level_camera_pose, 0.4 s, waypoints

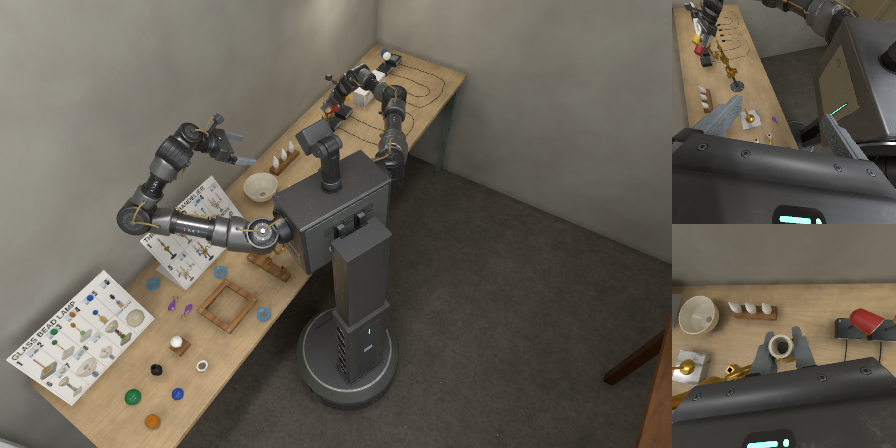R -108 1436 1773, -61 76 21, 32 0 95, 23. L -340 1065 1100, 69 62 37, 44 6 -90, 110. Base. Camera 1752, -3 80 59, 100 4 0
R473859693439576521532500595023 L415766525569562537544506410110 B500500500

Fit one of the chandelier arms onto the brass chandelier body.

R474865693439577521532500595000
